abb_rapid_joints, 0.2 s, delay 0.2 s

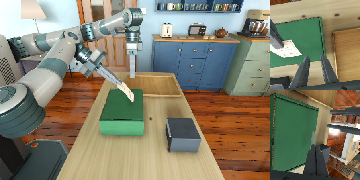R joints 90 17 -75 112 46 -103 173, 685 -3 193, 74 1 -67, 67 1 74, 0. L joints 101 12 -80 56 92 -106 46, 745 88 198, 0 0 -100, -1 100 0, 30. Torso joints 546. Base. Camera 784 -594 497, -3 87 -50, 100 4 1
T_ROB_R: MoveAbsJ [89.5,16.8,-75.1,111.9,45.9,-102.8,172.6], vmax, fine, tool0;
T_ROB_R: g_MoveTo 0.0;
T_ROB_L: MoveAbsJ [100.8,11.8,-80.0,55.8,91.9,-105.5,45.9], vmax, fine, tool0;
T_ROB_L: g_MoveTo 29.9;
Set_torso [546.2];
Set_base [0.0,0.0,0.0];

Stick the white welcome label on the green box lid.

T_ROB_R: MoveAbsJ [85.6,16.9,-76.9,112.6,41.1,-101.9,173.7], vmax, fine, tool0;
T_ROB_L: MoveAbsJ [99.7,9.9,-80.2,55.3,91.3,-104.4,47.1], vmax, fine, tool0;
Set_torso [548.0];
